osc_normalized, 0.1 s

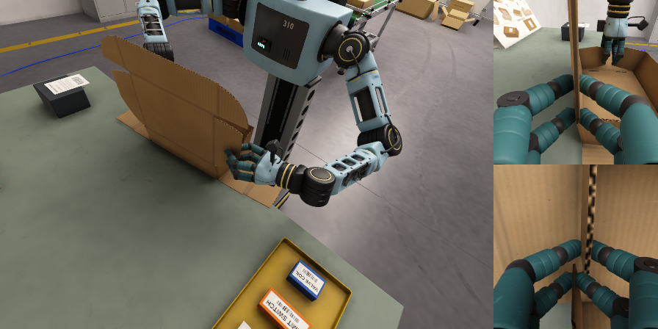R 454 -162 845, 0 0 -100, -16 99 0, 0, tips 19 -1 128, 19 13 128, -19 6 131, -19 -8 131. L 508 173 956, 18 -96 -19, -98 -19 1, 0, tips 18 6 130, 19 -7 130, -19 -6 130, -19 8 129. Base. Camera 833 415 1404, -56 -33 -76, -64 76 13

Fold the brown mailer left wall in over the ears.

[-0.003, 0.021, -0.025, 0.000, -0.001, -0.014, 1.00, 0.000, 0.000, 0.000, 0.000, 0.000, 0.000, 0.000, 0.000, 0.000, 0.000, 0.000, 0.000, 0.027, 0.006, 0.006, -0.005, 0.012, -0.014, 1.00, 0.000, 0.000, 0.000, 0.000, 0.000, 0.000, 0.000, 0.000, 0.000, 0.000, 0.000, 0.000, 0.000, 0.000, 0.000]
